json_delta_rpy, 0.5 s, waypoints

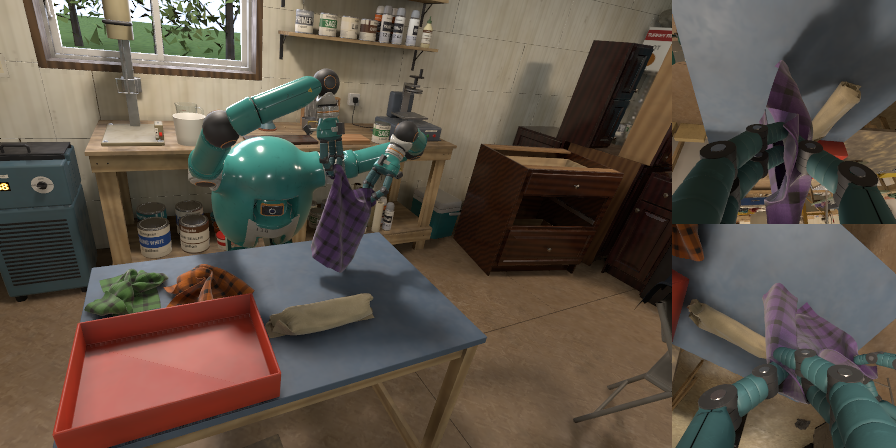R 426 76 339, 22 8 -97, -58 81 -6, 0, tips 0 -3 145, 12 -1 145, -12 5 148. L 418 222 242, 20 -53 -82, 97 22 9, 0, tips 0 9 146, 12 -4 147, -12 -4 147. Base. Camera 1330 -352 689, -79 40 -46, 40 91 11

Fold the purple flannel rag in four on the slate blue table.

{"right": {"position": {"x": -17.2, "y": 11.7, "z": -16.2}, "rotation": {"roll": -6.1, "pitch": 4.0, "yaw": 16.5}, "thumb": {"thumb_x": 0.0, "thumb_y": 21.9, "thumb_z": -13.3}, "index": {"index_x": 0.0, "index_y": -13.1, "index_z": -8.1}, "middle": {"middle_x": 0.0, "middle_y": -18.9, "middle_z": -10.5}}, "left": {"position": {"x": -14.7, "y": 27.4, "z": 15.5}, "rotation": {"roll": 7.8, "pitch": 1.4, "yaw": -2.8}, "thumb": {"thumb_x": 0.0, "thumb_y": -23.7, "thumb_z": -13.5}, "index": {"index_x": 0.0, "index_y": 17.9, "index_z": -9.4}, "middle": {"middle_x": 0.0, "middle_y": 19.2, "middle_z": -10.3}}, "base": {"forward": -0.5, "left": 0.1, "turn_left": 0.0}}
